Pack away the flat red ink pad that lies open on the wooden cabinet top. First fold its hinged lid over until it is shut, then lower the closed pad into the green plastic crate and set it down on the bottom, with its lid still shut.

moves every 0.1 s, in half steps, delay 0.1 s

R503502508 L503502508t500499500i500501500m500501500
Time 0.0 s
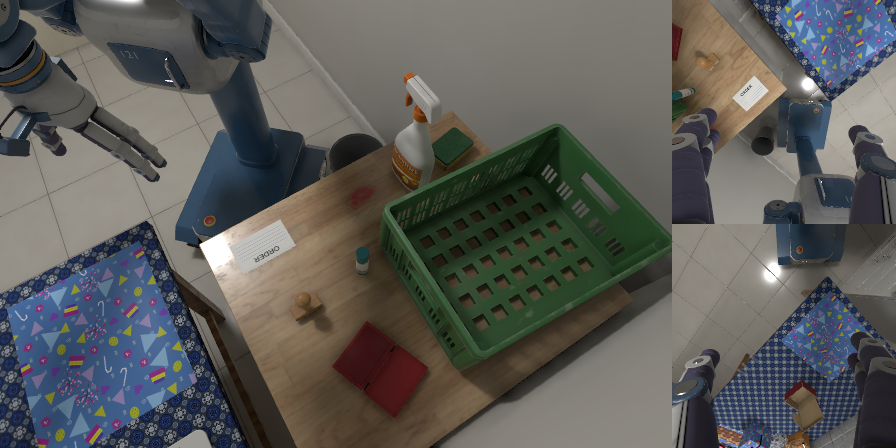C564 R302611357500600500597500475126t500425646i512574647m488574647e322583434 L411611329500600500403500525126t500575645i512426647m488426647e431583406

L516510498498498498500t500497501i500502501m500502501
L541528481495492495500t500494502i500505502m500505502
L562546465491486493500t500498501i500502501m500502501
L576554457489484491500t500496501i500503501m500503501
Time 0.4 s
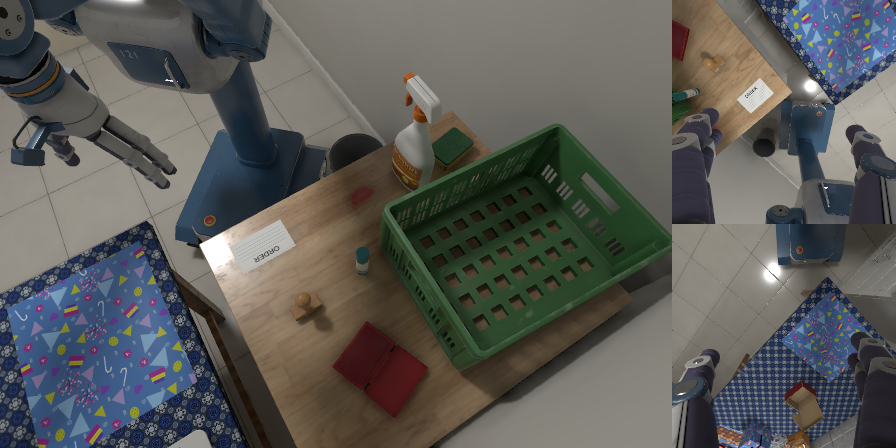C564 R302611357500600500597500475126t500425646i512574647m488574647e322584433 L418616325503600497402503520125t500571647i512429648m488429648e434583405

L580554455485480488500t500496502i500504501m500504501
L578554455481478488500t500496501
L576552457477476487500t500504499i500497499m500497499
L573550458476474485500t500501499i500498499m500498499
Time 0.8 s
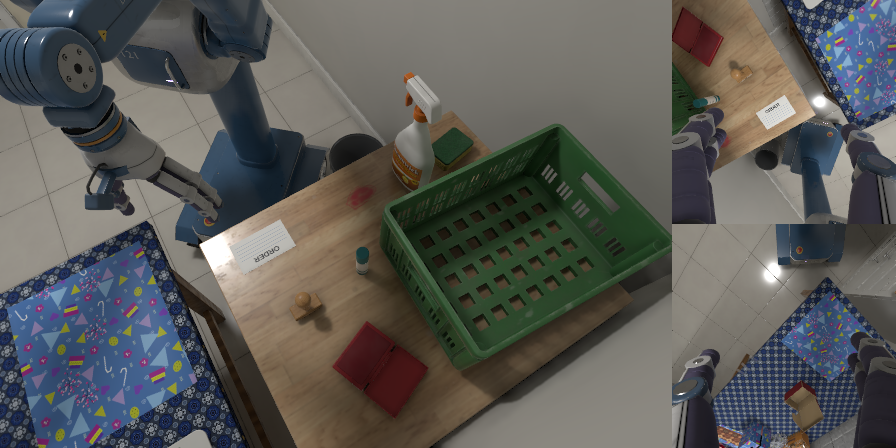C564 R302611357500600500597500475126t500425646i512574647m488574647e322584433 L436629312513598485401514502122t500570647i512431648m488431648e442583405

L573548458473472487500t500497500i500501500m500501500
R501502508 L574550456475474487500t500495501
L576552457475474487500t500496501i500503501m500503501
L578554455475474487500t500506498i500497499m500497499
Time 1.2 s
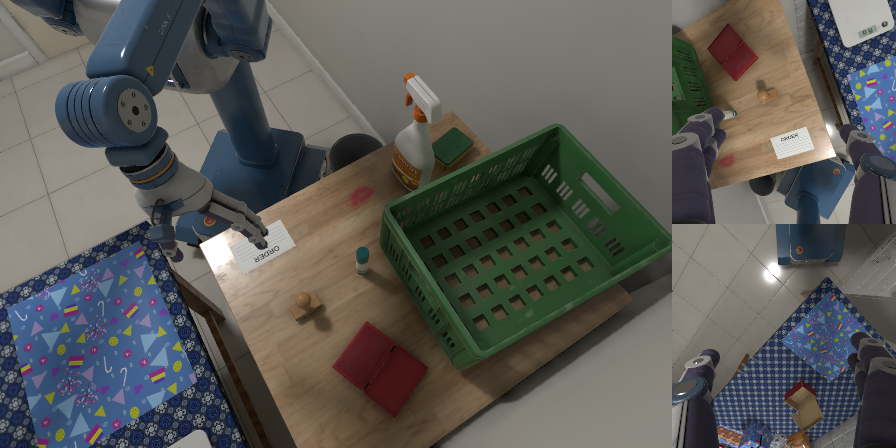C564 R302611357500600500597500475126t500425646i512574647m488574647e322584433 L449638303524594475403520483116t500566648i512432648m488432648e448585403

L580556453475476489500i500497498m500497498
L580554455477476489500
L582556455475476489500t500502499
L582556453475476489500
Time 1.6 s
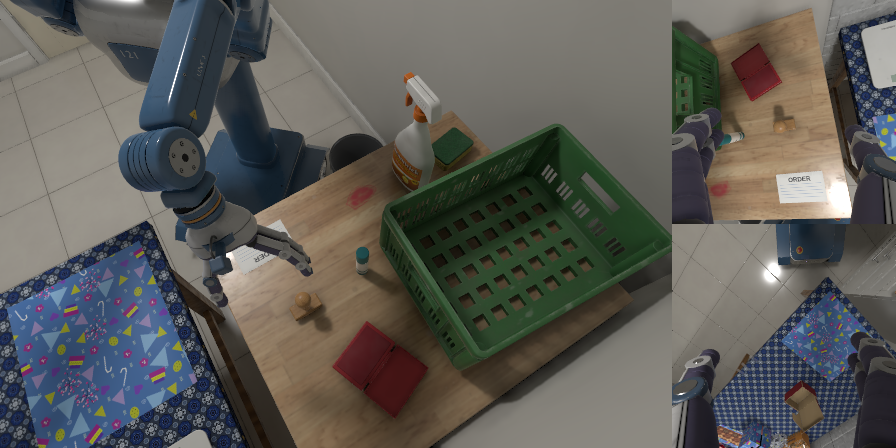C564 R302611357500600500597500475126t500425646i512574647m488574647e322584433 L465649293535587465409522464125t500572646i512430647m488430647e455589398

L580554455475476489500
L578554457475476489500
L577554459473474489500
L573550460471474489500
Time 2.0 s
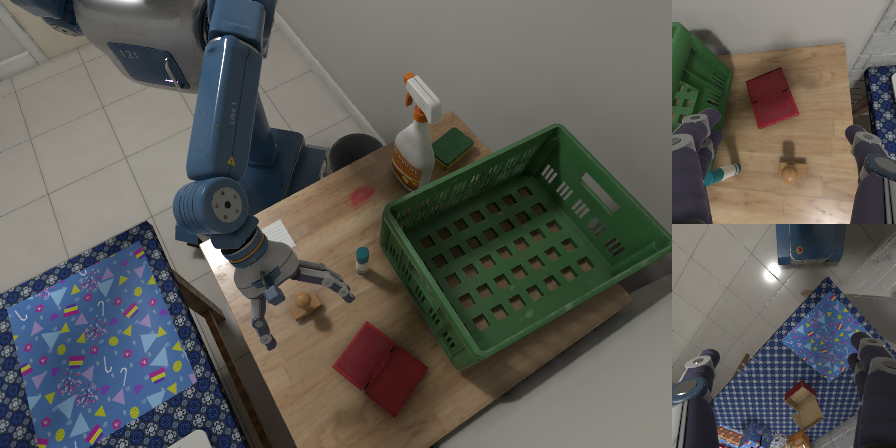C564 R302611357500600500597500475126t500425646i512574647m488574647e322584433 L480660282547578458418520446125t500572646i512429646m488429646e460597390

L575550460471474489500
L575550460473476489500
L580554457475480491500
L580554457479486491500
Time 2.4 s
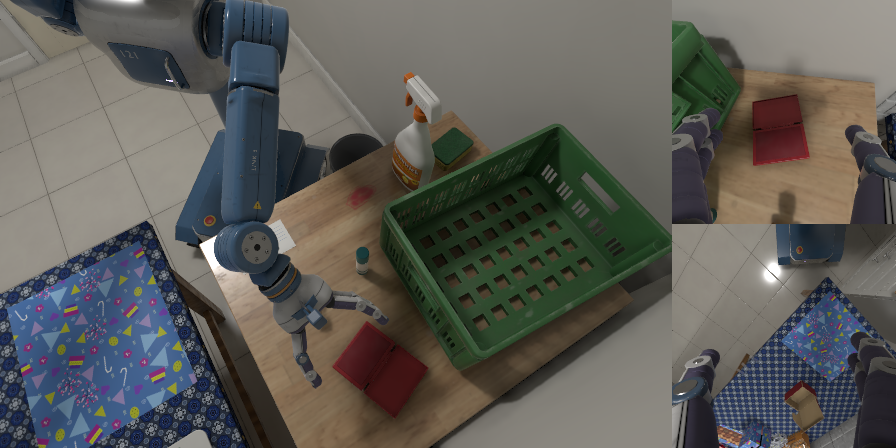C564 R302611357500600500597500475126t500425646i512574647m488574647e322584433 L495671272559566454429514431125t500572646i512429646m488429646e462608381

L577552463483488494500
L570546468486490496500
L548530484490494497500
L522512499
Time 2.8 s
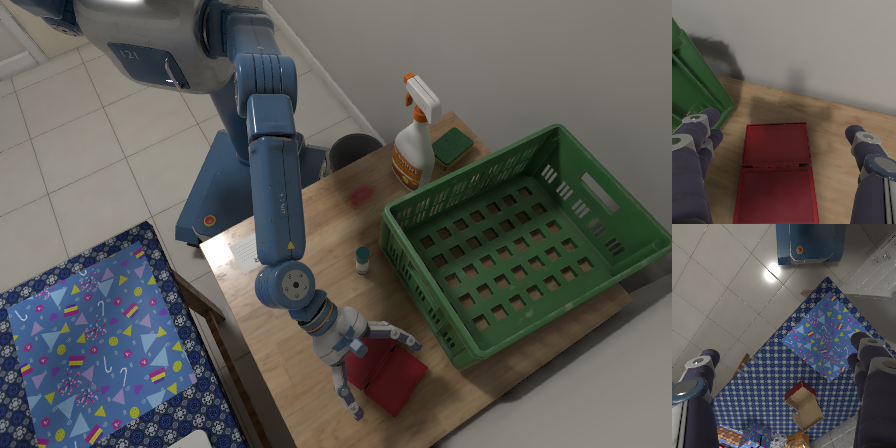C564 R302611357500600500597500475126t500425646i512574647m488574647e322584434 L509681263563561452434509425125t500572646i512429646m488429646e463623373

hold
L500494516
hold
L513514514498500498500
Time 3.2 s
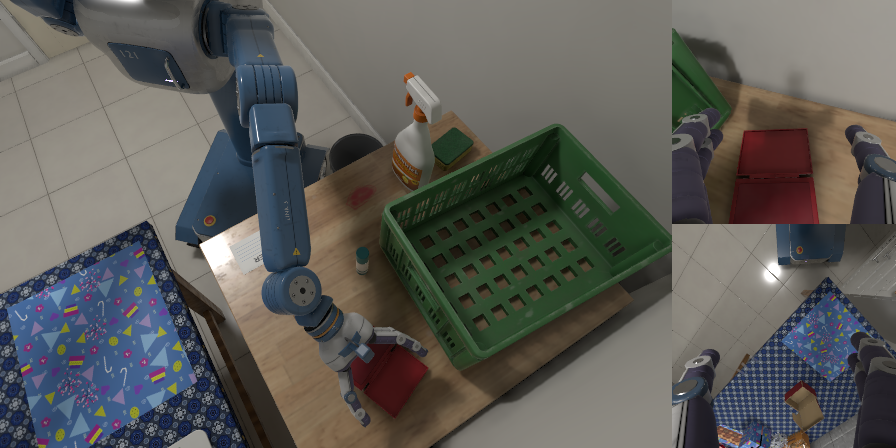C564 R302611357500600500597500475126t500425646i512574647m488574647e322584433 L509681262563560451434509425125t500572646i512429646m488429646e463624373

L527540511
L537556512496500498500
L535556512
L526548515
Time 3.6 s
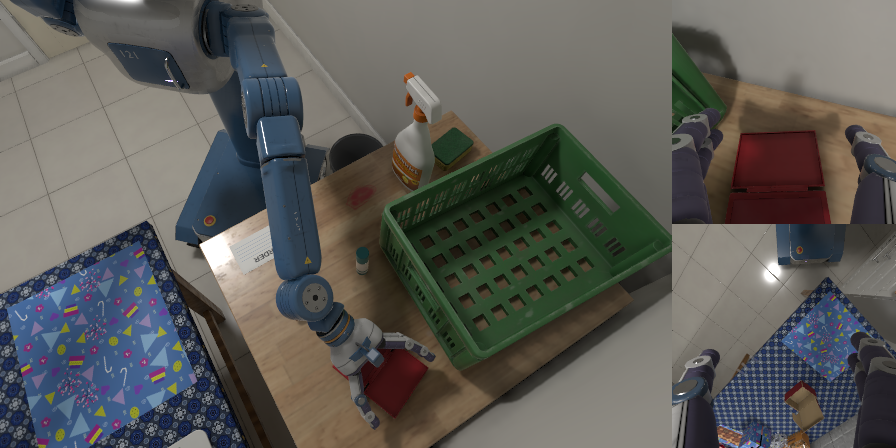C564 R302611357500600500597500475126t500425646i512574647m488574647e322584433 L515691261564559450434509426125t500572646i512429646m488429646e465632371

L514540516498500498500
L506534519
L502530520
L499518522
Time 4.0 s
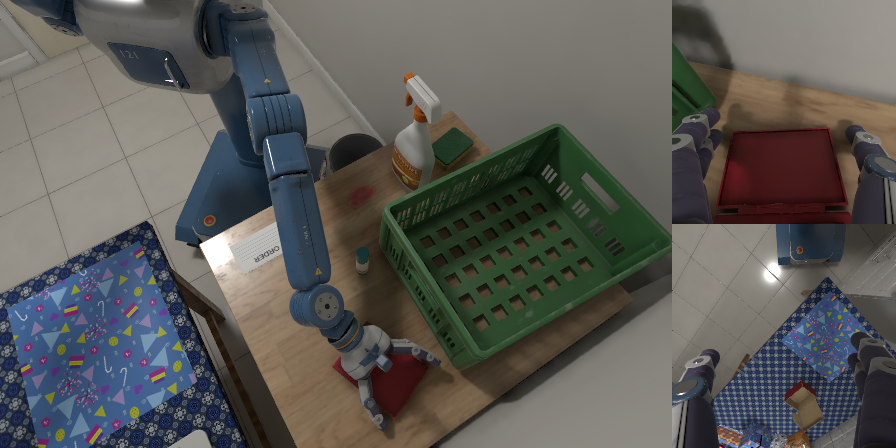C564 R302611357500600500597500475126t500425646i512574647m488574647e322584433 L517699260564558450434509426125t500572646i512429646m488429646e464639369

hold
hold
L499500522
Lt500499500i500502500m500502500
Lt500488500i500511500m500511500
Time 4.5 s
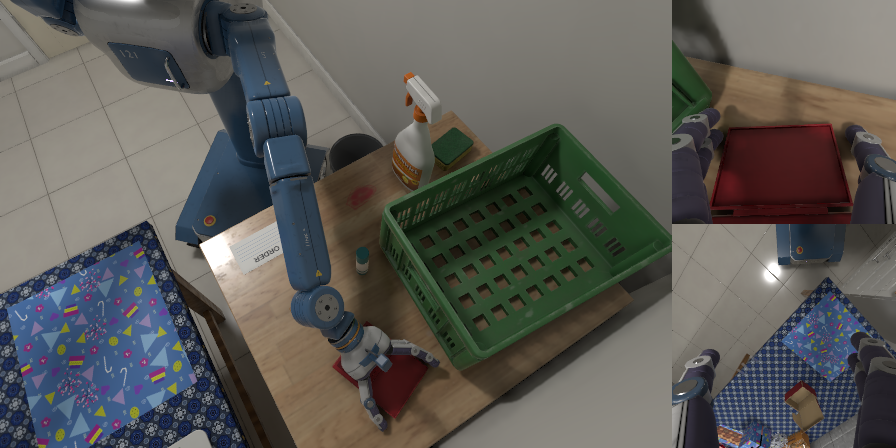C564 R302611357500600500597500475126t500425646i512574647m488574647e322584433 L517700260564558449434508426125t500572646i512430646m488430646e464639369

L499500522t500496501i500503501m500503501
Lt500492502i500505501m500505501
Lt500493502i500504501m500504501
Lt500493501
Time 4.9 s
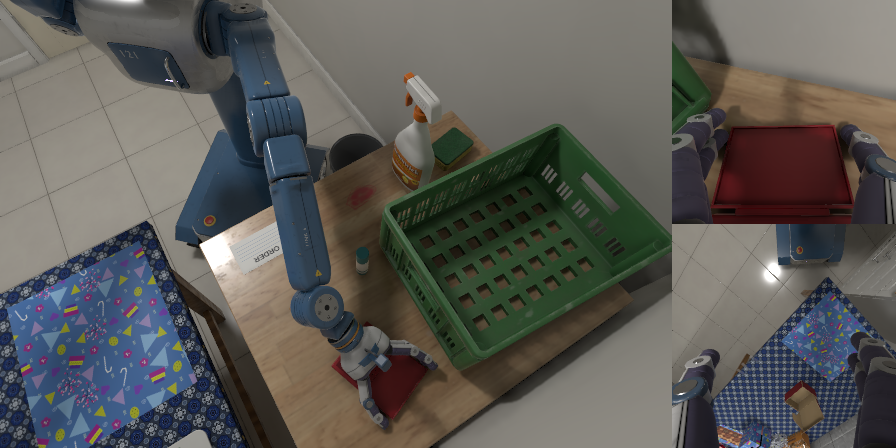C564 R302611357500600500597500475126t500425646i512574647m488574647e322584433 L517700260564558449433508426112t500566647i512437648m488437648e464639369

hold
Lt500494500i500502500m500503500
Li500502500
L499484528508502503500t500494500i500502500m500504500
L494456534514506514500t500493501i500503500m500505501
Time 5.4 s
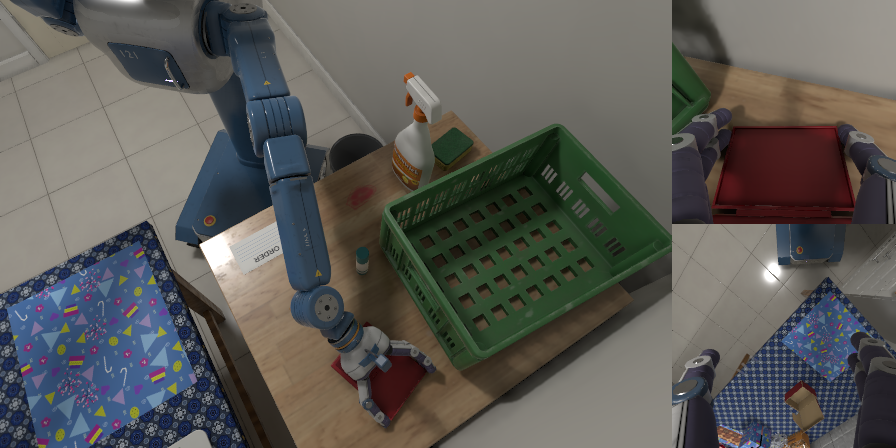C564 R302611357500600500597500475126t500425646i512574647m488574647e322584433 L517700260563558449433508426106t500563646i512441648m488439647e465638369

L490438537518510518500m500506501
L487436543518512518500i500503500m500508501
L485446543516514516500t500495500
L487450541516512516500
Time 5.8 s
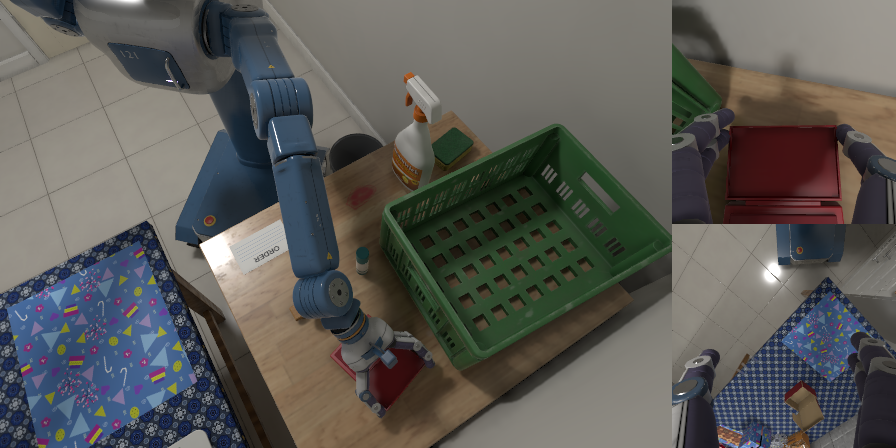C564 R302611357500600500597500475126t500425646i512574647m488574647e322584433 L514690264552571452427508433103t500561646i512444648m488438647e469627374

L487454541516512516500t500494500i500501500m500508501
L485456543516514514500
L484456548516514514500
L486456551518512514500
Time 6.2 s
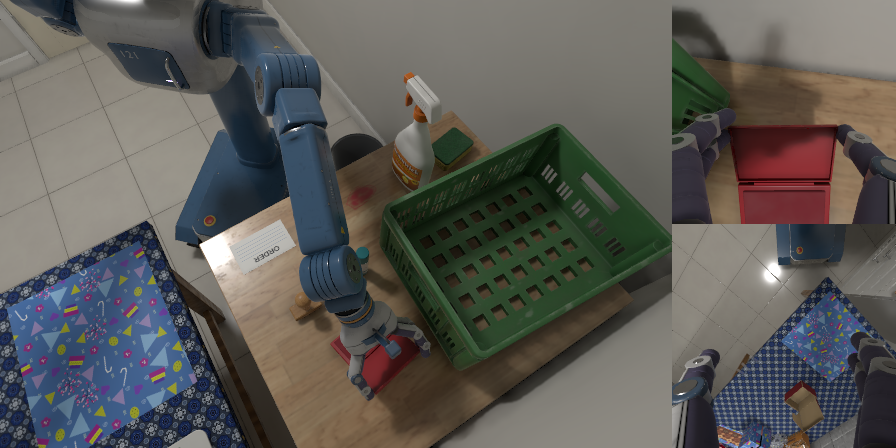C564 R302611357500600500597500475126t500425646i512574647m488574647e322584433 L511681269538581456419506442102t500561646i512445648m488438647e472620378

L488462551518512514500
L486468551519512512500t500494501i500501500m500510501
L488472553517512512500
L488474555517512512500
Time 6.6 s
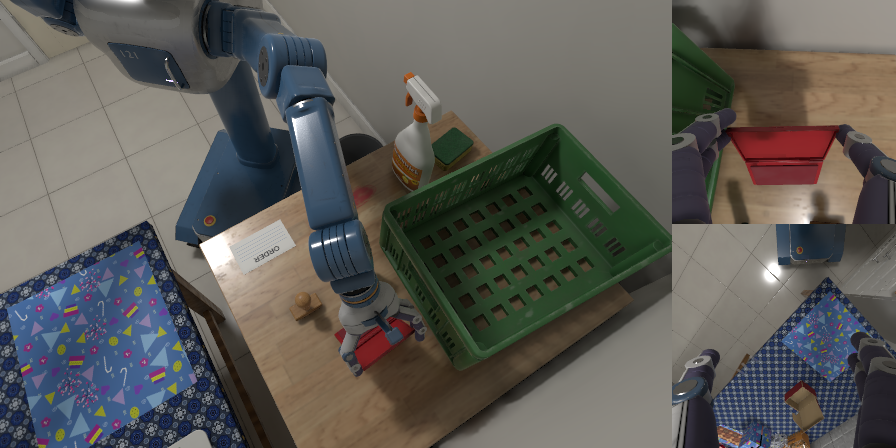C564 R302611357500600500597500475126t500425646i512574647m488574647e322584433 L507674277526589464413505450102t500561646i512445648m488438647e474616382

L492480547513510508500m500508501
L496490532t500495501m500506501
Lt500497501i500499500m500505501
L500500514502498500500t500497500i500498499
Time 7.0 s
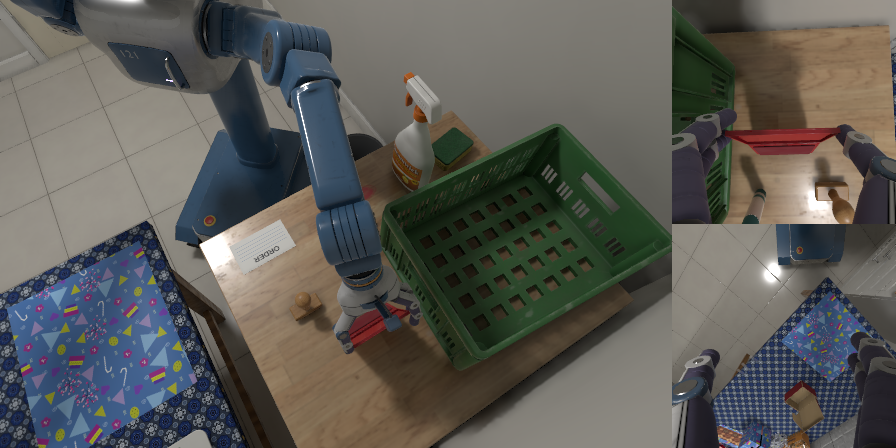C564 R302611357500600500597500475126t500425646i512574647m488574647e322584433 L506671282520593468410504456102t500561646i512445648m488438647e476614383

Lt500498500i500497499m500504500
Lt500497501i500499500m500506501
Lt500497501i500499500m500505501
Lm500504501
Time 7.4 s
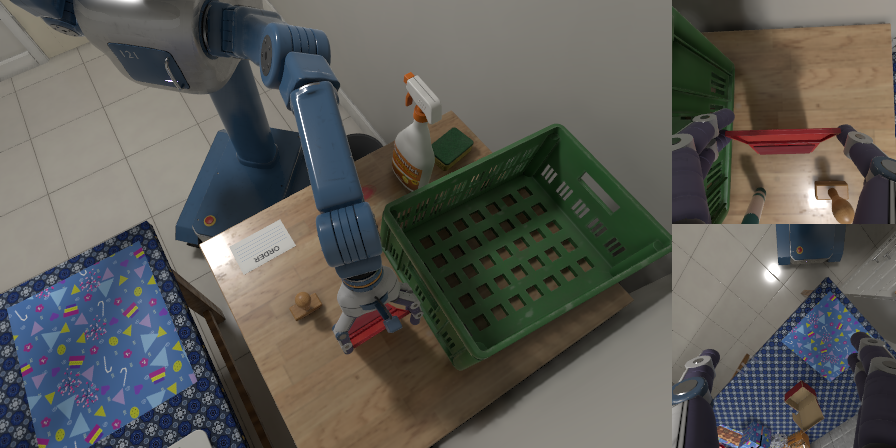C564 R302611357500600500597500475126t500425646i512574647m488574647e322584433 L506671282520593469410504456104t500562646i512443647m488438646e475615383

Lm500506501
L502500518t500494500i500502500m500508501
Lt500493500i500503500m500509501
hold
Lt500493501m500508501
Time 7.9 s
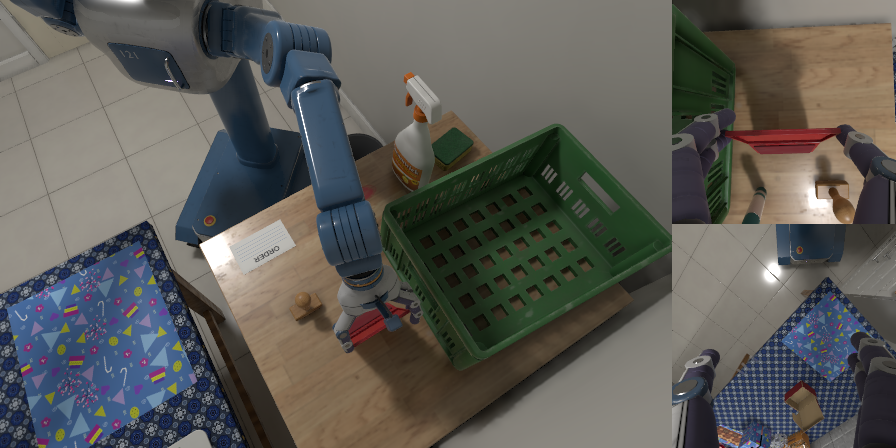C564 R302611357500600500597500475126t500425646i512574647m488574647e322584433 L506671282520593469410504456102t500561645i512445647m488439646e476614383

Lt500495501i500500501m500507501
Lt500494501i500501500m500510501
Lt500485502i500507501m500516502
Lt500475501i500515501m500523502
Lt500472500i500516500m500525501
L502500514496498498500t500473499i500513499m500529500
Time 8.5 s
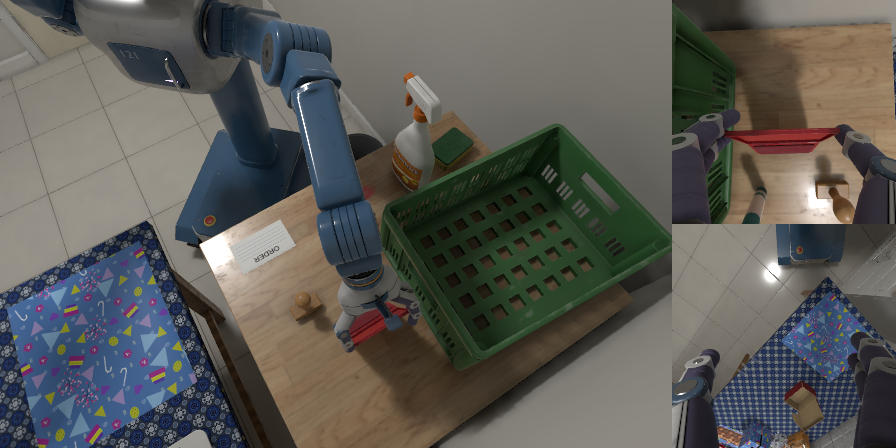C564 R302611357500600500597500475126t500425646i512574647m488574647e322584433 L506671282520593469410504456095t500558646i512454648m488437646e476614383

L507506509487498490500t500478499i500505499m500526501
L509512507478498485500t500487500i500496500m500523502
L507522509472498483500t500492500i500491500m500520502
L505530513470498480500t500495500i500489500m500517502
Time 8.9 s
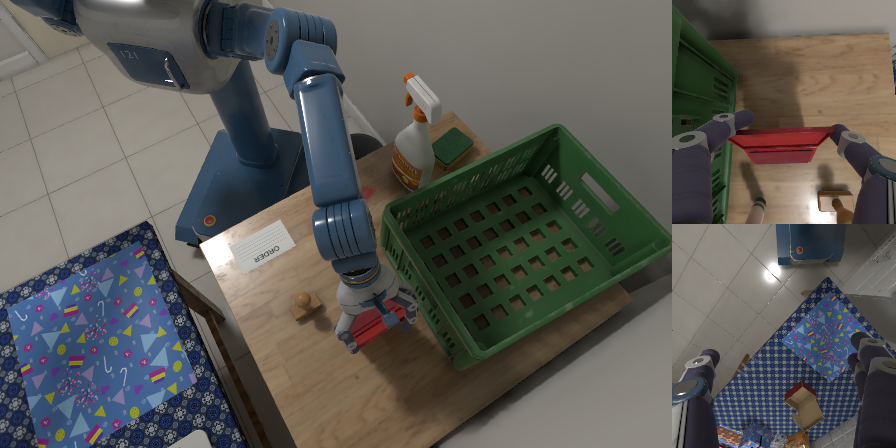C564 R302611357500600500597500475126t500425646i512574647m488574647e322584433 L507672281526588459411506455091t500555646i512460647m488435645e481609390

L502540516470500480500t500496500i500491499m500515502
L498544520472500481500t500496501i500493500m500513502
L495546522472500483500t500496501i500494500m500511502
L495540522474500483500t500496501m500510502
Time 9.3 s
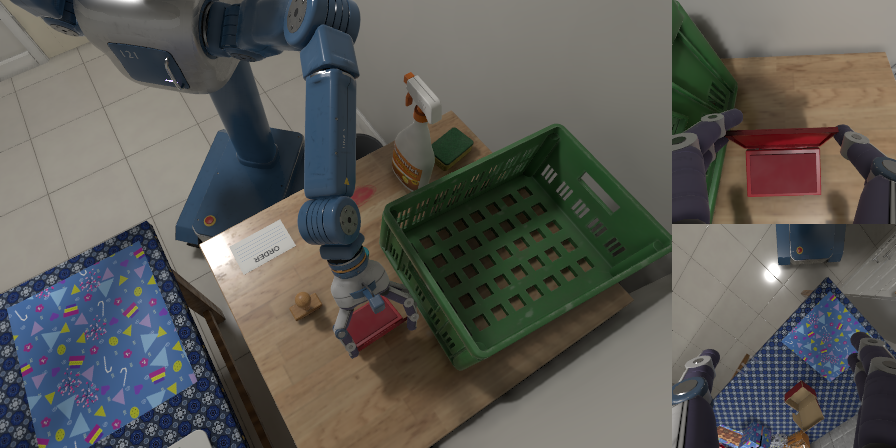C564 R302611357500600500597500475126t500425646i512574647m488574647e322584433 L506681282537573442412508454099t500559645i512450647m488437645e489610397

L498522518483500490500t500496501i500497500m500509502
Lm500508501
L503500508t500494501i500500499m500511502
Lt500489501i500504500m500515502
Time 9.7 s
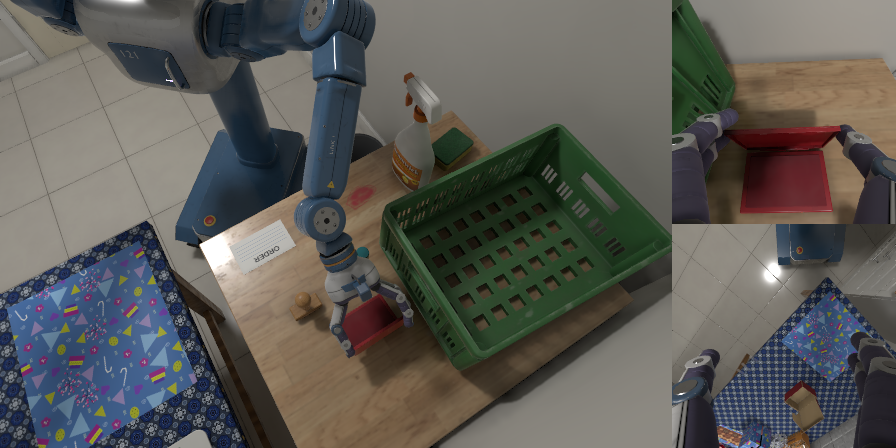C564 R302611357500600500597500475126t500425646i512574647m488574647e322584433 L505685283540565435412508453101t500561645i512446647m488438646e492612398

L503500512502500500500t500482501i500509500m500520502
L495502528507500505500t500481501i500510501m500521502
L485506545515498510500t500483501i500506501m500520502
L482514550521498512500t500485501i500502500m500518502
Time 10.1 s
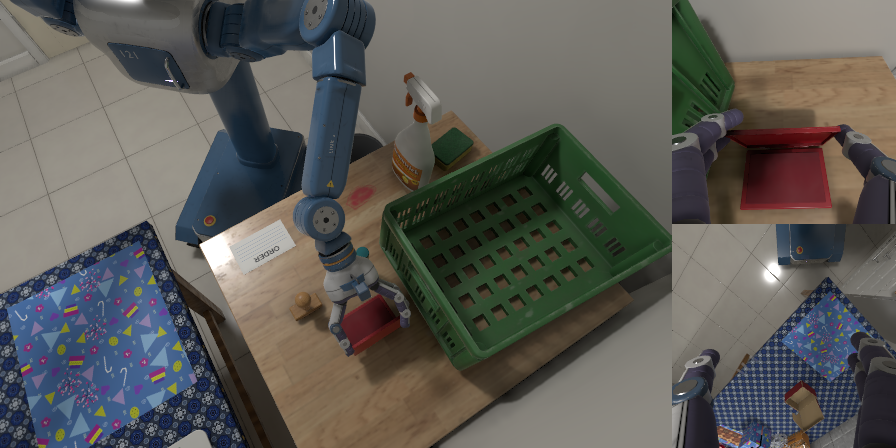C564 R302611357500600500597500475126t500425646i512574647m488574647e322584433 L504685285539567437412507454095t500559645i512455647m488438646e494611400

L482522548523500513500t500486501i500499500m500518502
L485530543521500512500
L488538537521500512500t500487501m500517502
L492546531521500512500i500499500
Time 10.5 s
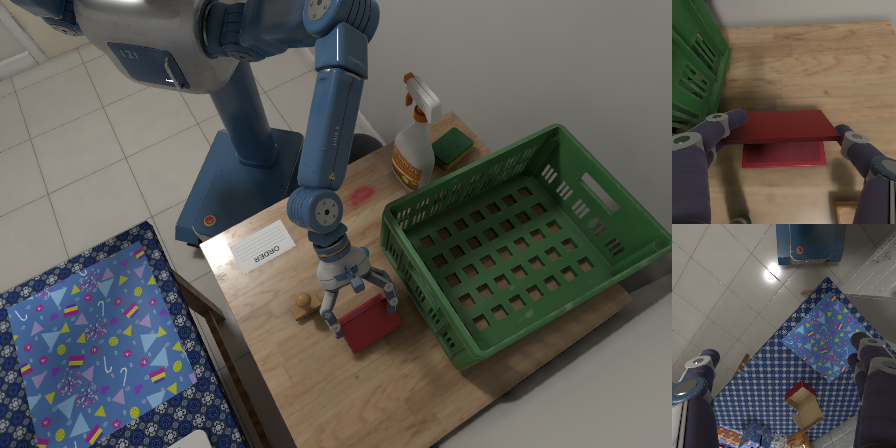C564 R302611357500600500597500475126t500425646i512574647m488574647e322584433 L499690293533578447411506454095t500558645i512455648m488437646e494611401

L495550524521500511500
L500554516513498508500t500488501i500499500m500519502
L503554512m500518502
L505542513t500486501m500516502
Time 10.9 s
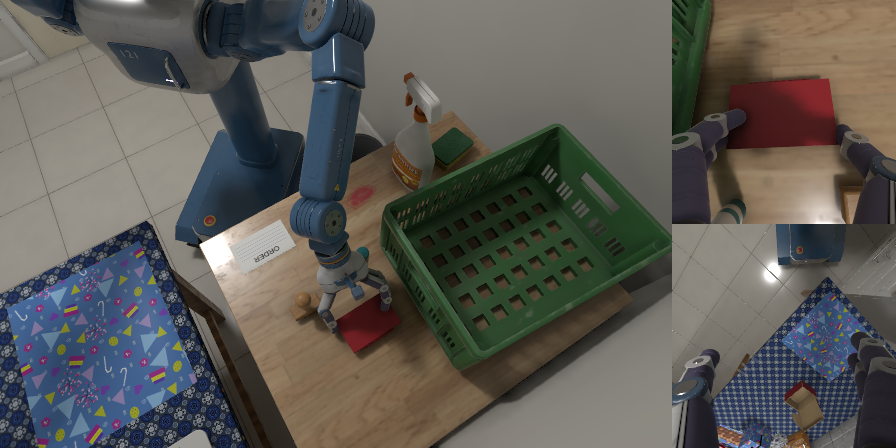C564 R302611357500600500597500475126t500425646i512574647m488574647e322583433 L498699295529585456411507455096t500558645i512454646m488437646e491612397

L505536513
L507520511m500517502
L507506513
L507504513
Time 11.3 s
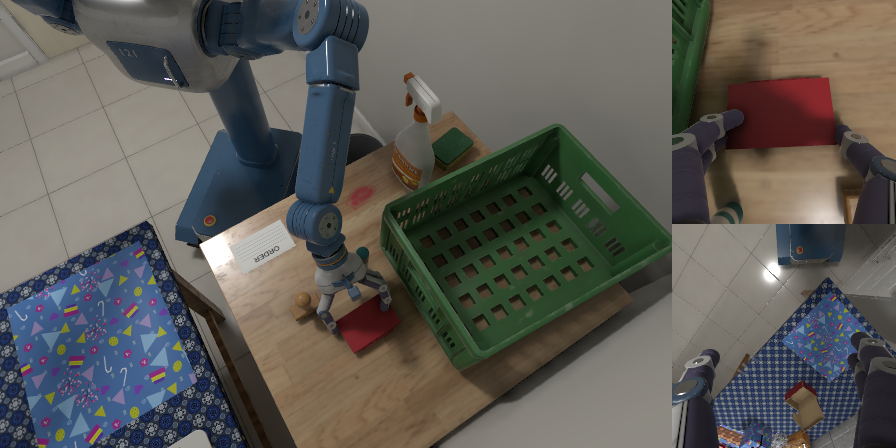C564 R302611358500600500597500475126t500425646i512574647m488574647e322584433 L498699295530584456411508455096t500558646i512453646m488436646e491612397

hold
hold
hold
L507500511t500491501i500500501m500512502
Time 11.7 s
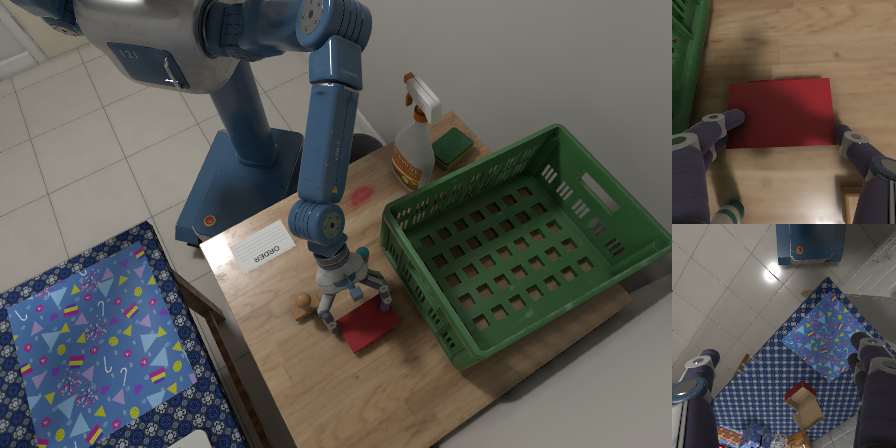C564 R302611357500600500597500475126t500425646i512574647m488574647e322584433 L498699296529585456411507455096t500558646i512453647m488436646e491612397

L507492511t500497500i500500501m500503500
L505492511t500501500i500499500m500499500
L505496509498500502500t500504500i500496499m500497500
L514506500491500495500t500506500i500493499m500495500
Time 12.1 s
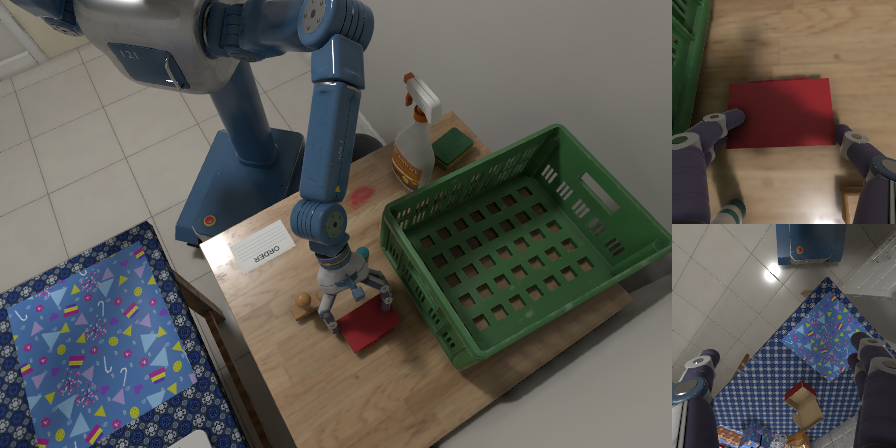C564 R303611357500600500597500475126t500425646i512574647m488574647e322584433 L498698295528586457411506455098t500559645i512453647m488434645e492612398

L523514489483498490500t500516500i500477500m500489501
L519514492487498490500t500512500i500479500m500492501
Lt500507500i500483499m500499501
L505502509498500500500i500495499m500505501
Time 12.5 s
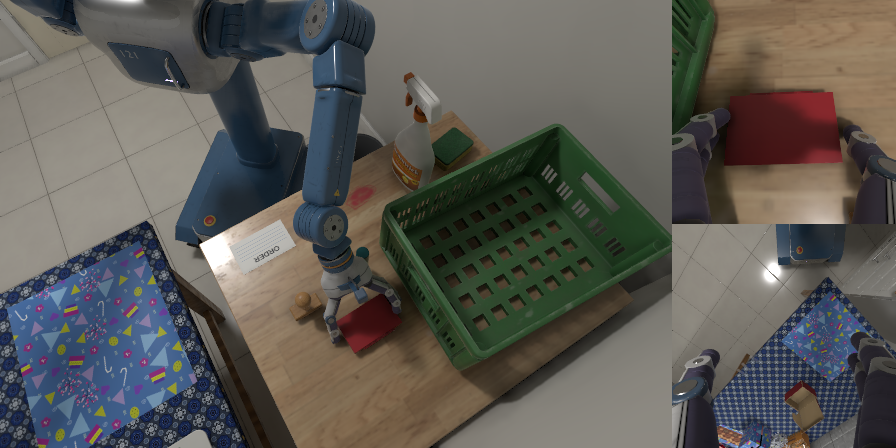C564 R302611357500600500597500475126t500425646i512574647m488574647e322584433 L501700292532580449411507454126t500573645i512430647m488425646e493614397

Lt500499500
hold
Lt500493500i500506500m500506500
Lt500487500i500512500m500512500
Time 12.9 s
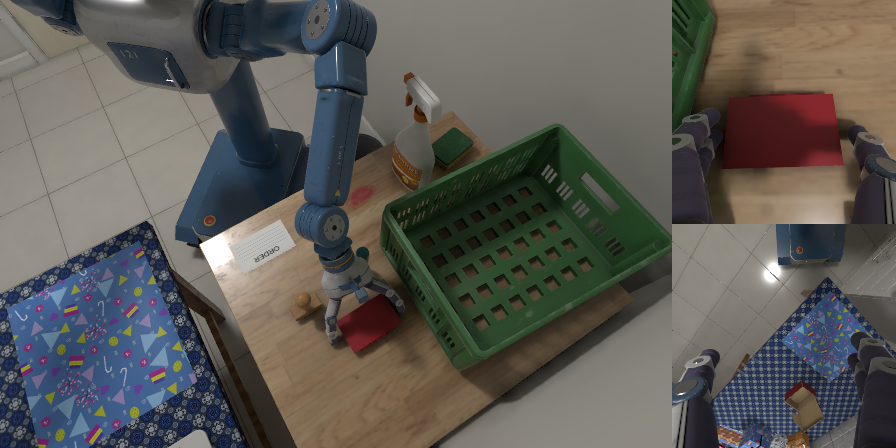C564 R302611357500600500597500475126t500425646i512574647m488574647e322584433 L501700292531580449411505454126t500574645i512429647m488429647e493614397

Lt500487501i500511500m500511500
Lt500495502i500501501m500501501
Lt500492502i500504501m500504501
Lt500487503i500508502m500509502
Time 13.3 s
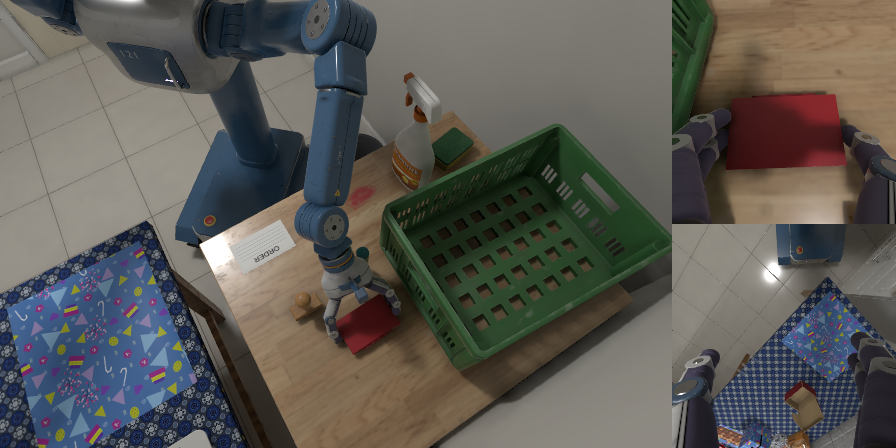C564 R302611357500600500597500475126t500425646i512574647m488574647e322584433 L501700292531580448411505454110t500565646i512438647m488437647e493614397

Lt500485502i500511501m500511501
Lm500511501
L505498511t500486501i500508500m500511501
L503472508502498498500m500512501
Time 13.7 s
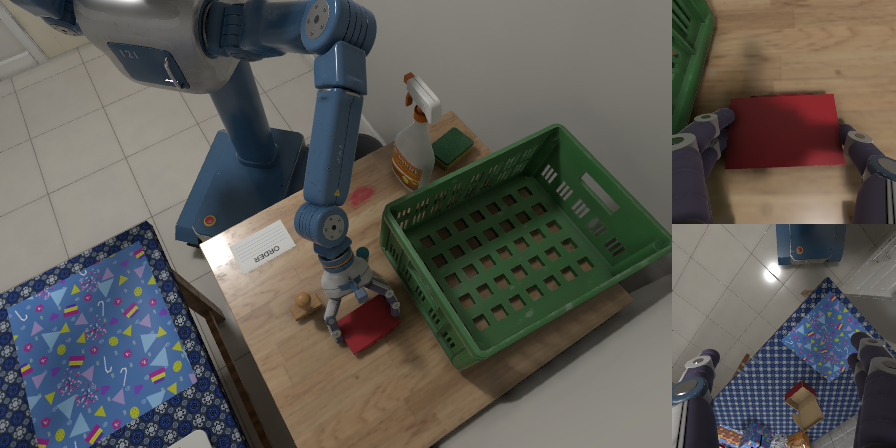C564 R302611357500600500597500475126t500425646i512574647m488574647e322584433 L500700292532580448411505454102t500561647i512444648m488440647e493614397

L500440504502496496500t500486501m500514501
L492410497502494496500m500516501
L487394494504490496500
L489388491504484496500
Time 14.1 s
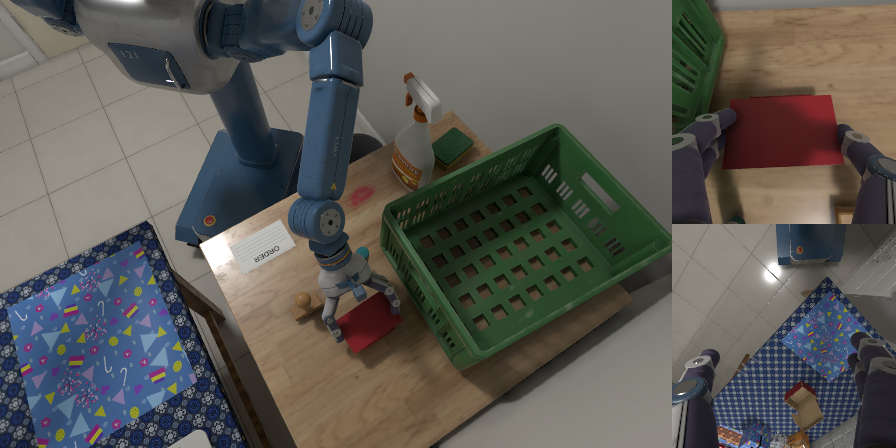C564 R302611357500600500597500475126t500425646i512574647m488574647e322584433 L499684290535580451413508451101t500560646i512445647m488439647e487607398

L493386489504478498500
L507388493504474498500
L522390501504472496500
L547406516502474496500
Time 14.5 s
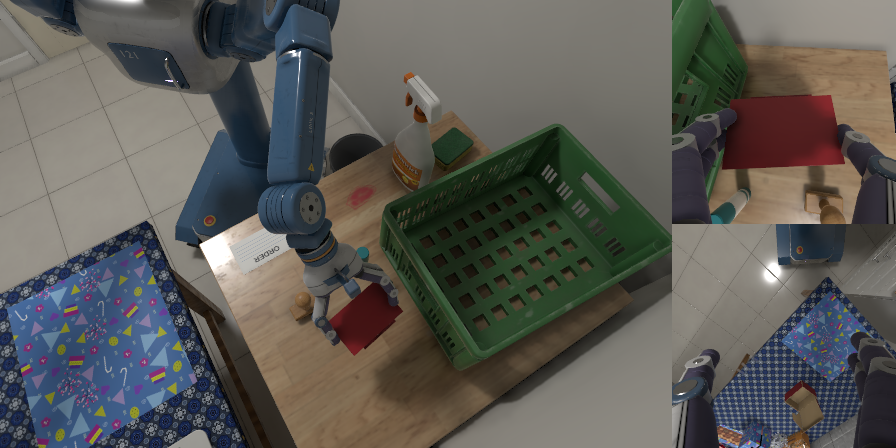C564 R302611357500600500597500475126t500425646i512574647m488574647e322584433 L499664287543581459421511439101t500560646i512445647m488439647e475600395

L571424528500474498500
L594444541498474498500
L603462548496476498500
L605478551496480498500
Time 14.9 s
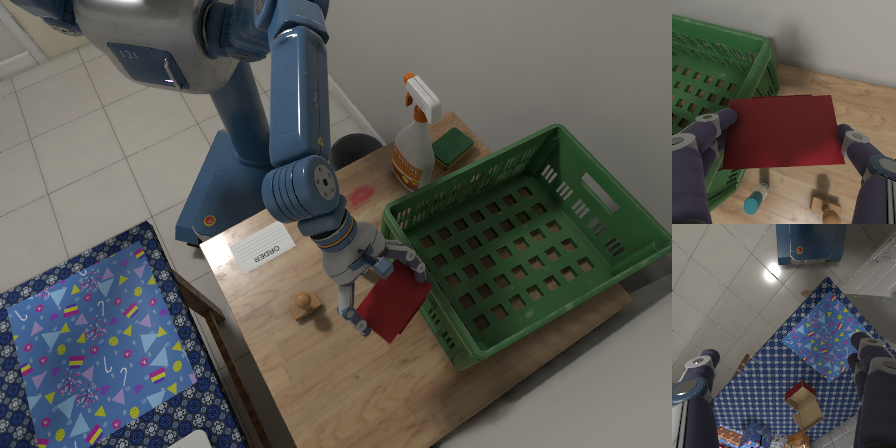C564 R302611357500600500597500475126t500425646i512574647m488574647e322584433 L514650291550580467433512426101t500560646i512445647m488439647e479601397

L605486553498480500500
L601494552498480500500
L591498549498480498500
L558500535500486498500
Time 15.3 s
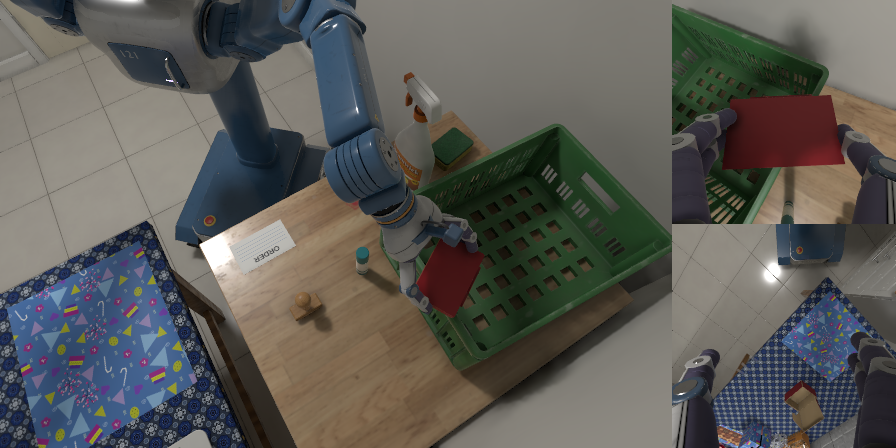C564 R302611357500600500597500475126t500425646i512574647m488574647e322584433 L535648300554580472444510418101t500560646i512445647m488439647e488605400

L522500521
hold
hold
hold
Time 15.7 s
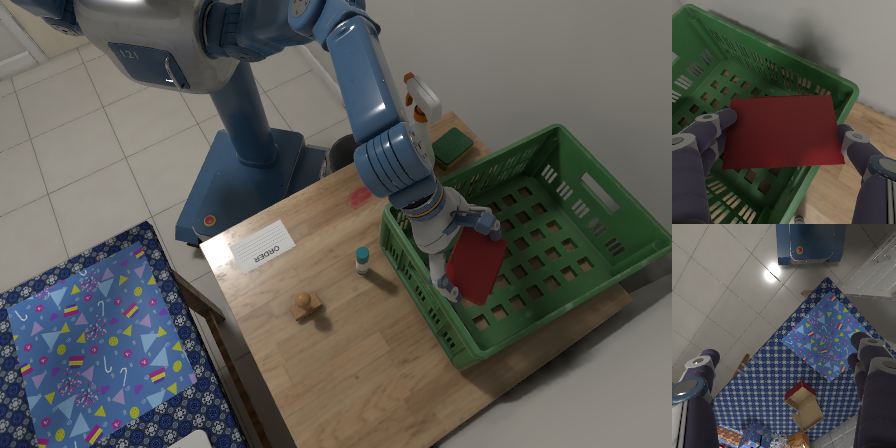C564 R302611357500600500597500475126t500425646i512574647m488574647e322584433 L540648302555579475447510416101t500560646i512445647m488439647e488606399

hold
L531512524500488498500
L560528535500476498500
L574558539500472498500
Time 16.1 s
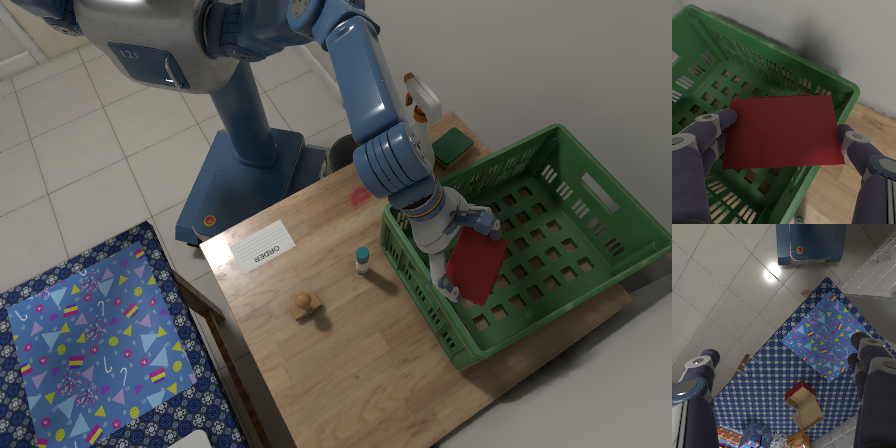C564 R302611357500600500597500475126t500425646i512574647m488574647e322584433 L543649303557579478451511413101t500560646i512445647m488439647e489609398

L567584532500474498500
L559598527498480498500
L553600526496484500500
L547596526496488500500
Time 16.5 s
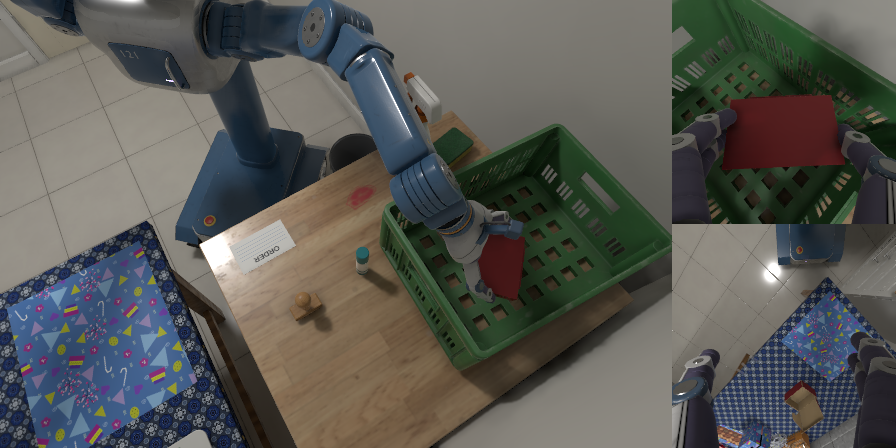C564 R302611357500600500597500475126t500425646i512574647m488574647e322584433 L557666307561578487466511407101t500560646i512445647m488439647e493619394

L543596525496490500500
L538586523
L528574521498498502500
L518558518
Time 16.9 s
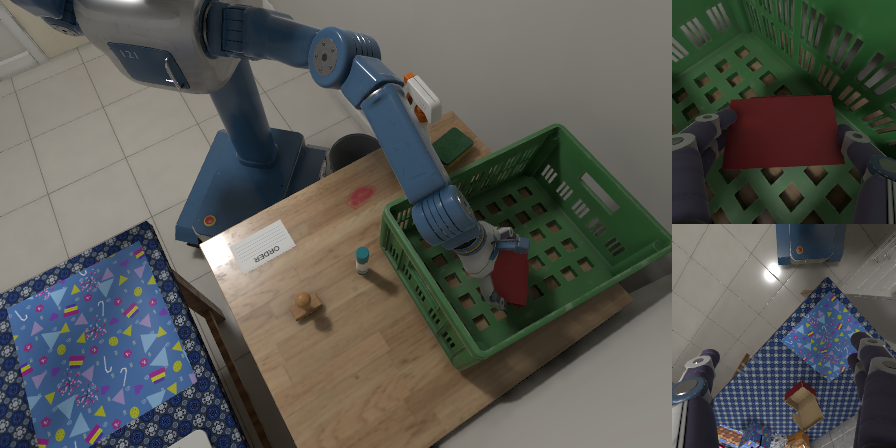C564 R302611357500600500597500475126t500425646i512574647m488574647e322584433 L566685309561578488471509405101t500560646i512445647m488439647e496629391

L510544519
L504536519498502500500
L500526516
L498514516
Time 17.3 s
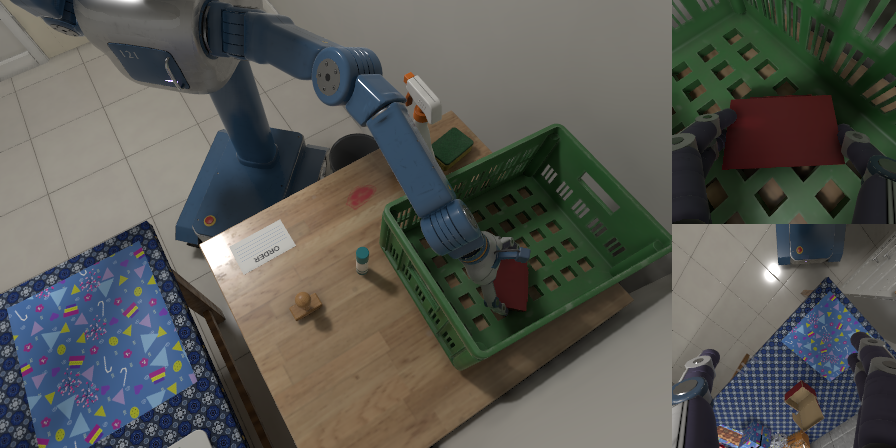C564 R302611357500600500597500475126t500425646i512574647m488574647e322584433 L569695309560579487470507405101t500560646i512445647m488439647e496633390

L496502516t500488501m500517502
L494498517
hold
L496498518
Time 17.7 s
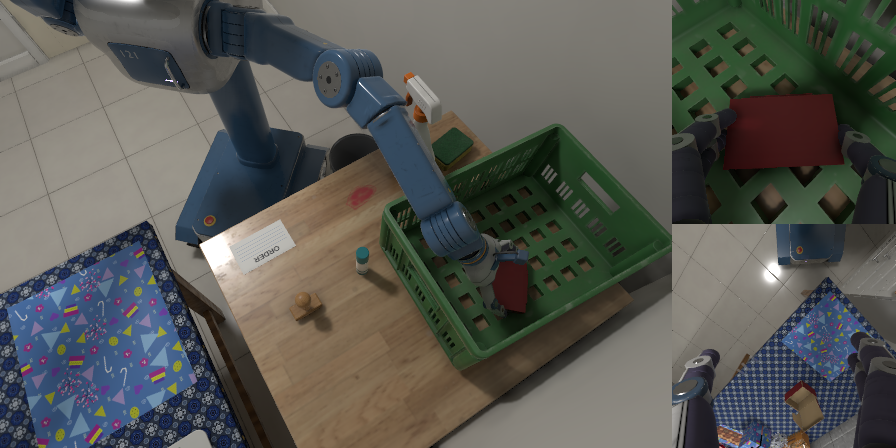C564 R302611357500600500597500475126t500425646i512574647m488574647e322584433 L569697309560579486470507405101t500560646i512445647m488439647e496633390

Lt500490501i500504501m500513502
L496496518t500497500i500501500m500504500
L496492518t500501500i500499500m500499500
L492476517502498498500t500503500i500496500m500497500
L486456514504496496500t500505500i500494500m500495500
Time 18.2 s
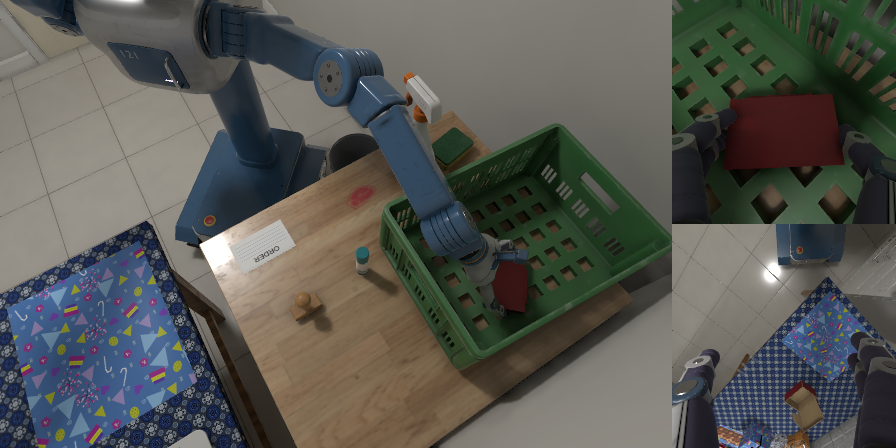C564 R302611357500600500597500475126t500425646i512574647m488574647e322584433 L569696309560579487470507405103t500562646i512445647m488437646e496632390

L476438513507494493500t500513500i500483500m500488500
L466426514509492491500i500484499m500490500
L460416515511492489500m500494500
L458410515511492489500
